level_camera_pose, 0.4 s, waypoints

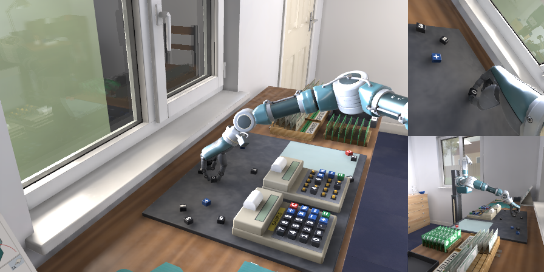R 22 631 1053, 0 100 0, -100 0 -2, 6, tips 15 31 124, 16 61 125, 6 43 72, -10 41 64, -21 39 57. Base. Camera 1413, -1 42 91, 100 1 0
R506658513500600500400500498006t500500500i500500500m500500500r500500500l500500500 B500500500

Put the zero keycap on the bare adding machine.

R507653512500600500400500495000t501513496i502488496m500500495r500500495l501501497
